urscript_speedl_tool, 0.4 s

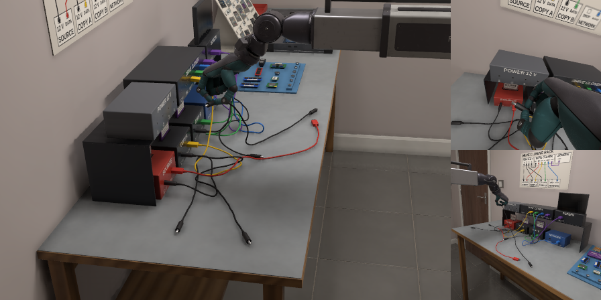R -53 563 1328, -19 92 -35, -83 4 55, 0, tips 18 38 105, 20 56 103, 7 32 69, -8 29 63, -17 31 56. Base. Camera 777, -2 46 89, 100 4 0

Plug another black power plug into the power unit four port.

speedl(in_tool([-0.015, 0.047, -0.002, -0.28, 0.07, 0.67]), a=5)
rq_move(255)
set_thumb([0.000, 0.000, 0.000])
set_index([0.000, 0.000, 0.000])
set_middle([0.000, 0.000, 0.000])
set_ring([0.000, 0.000, 0.000])
set_little([0.000, 0.000, 0.000])
set_base([0.000, 0.000, 0.000])
